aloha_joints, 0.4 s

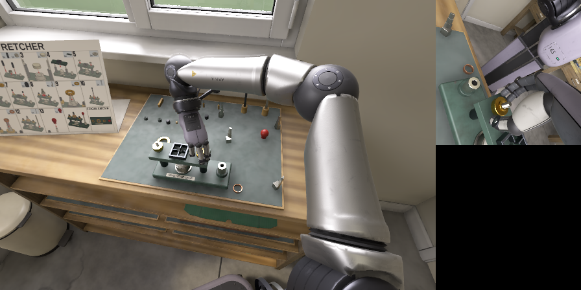R joints 115 29 61 82 142 103 49, 435 -95 924, 0 0 -100, -100 6 0, 33, tips 13 16 104, 20 63 106, 5 62 105, -8 34 55. Torso joints 682. Base. Head -20 51. Camera 123 -27 1349, 59 -21 -78, -34 -94 0
[2.000, 0.509, 1.068, 1.431, 2.470, 1.796, 0.851, 0.41, 0.013, 0.016, 0.104, 0.020, 0.063, 0.106, 0.005, 0.062, 0.105, -0.008, 0.034, 0.055, 0.682, 0.000, 0.000, 0.000, -0.351, 0.895]

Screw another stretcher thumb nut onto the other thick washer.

[2.039, 0.397, 1.035, 1.459, 2.322, 1.905, 0.446, 0.42, 0.013, 0.017, 0.104, 0.020, 0.063, 0.106, 0.005, 0.062, 0.105, -0.008, 0.034, 0.055, 0.682, 0.000, 0.000, 0.000, -0.350, 0.895]
